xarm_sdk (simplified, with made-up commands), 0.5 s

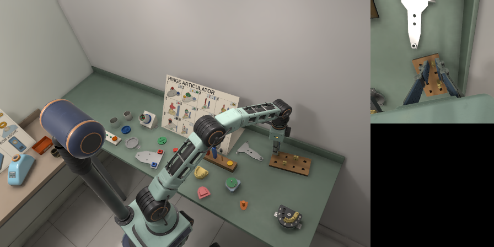R 647 -140 59, 0 0 -100, 93 37 0, 21. Base. Camera -72 -551 1191, 36 58 -73, 72 -67 -18
arm.set_servo_cartesian([647.5, -140.3, 59.2, -179.8, -0.1, 111.8])
arm.set_gripper_position(126)
base.move(0.0, 0.0, 0.0)

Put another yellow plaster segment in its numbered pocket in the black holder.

arm.set_servo_cartesian([648.5, -140.1, 39.8, -179.8, 0.0, 111.8])
base.move(0.0, -0.1, 0.0)
